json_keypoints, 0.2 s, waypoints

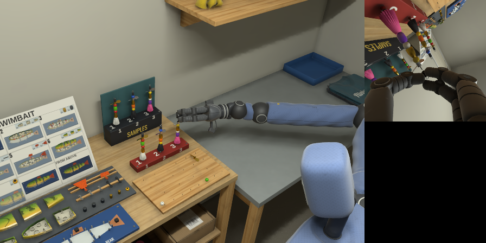R 803 -70 1049, 30 95 6, -81 21 55, 0, tips 0 -12 158, 15 8 160, -15 5 159. Base. Camera -211 671 1937, 65 -49 -59, -57 -82 5
{"arm": {"points": [767.5, -184.7, 1041.8, 811.1, -72.5, 1044.0, 794.9, -68.2, 1055.0], "thumb": [0.0, -12.2, 157.9], "index": [15.2, 7.7, 159.7], "middle": [-15.2, 5.1, 158.8]}, "base": [0.0, 0.0, 0.000]}

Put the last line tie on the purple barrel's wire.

{"arm": {"points": [772.7, -186.8, 1035.9, 810.6, -72.7, 1042.5, 794.0, -69.6, 1053.3], "thumb": [0.0, -10.8, 157.0], "index": [15.2, 5.2, 158.6], "middle": [-15.2, 5.4, 158.9]}, "base": [-0.1, 0.1, 0.000]}
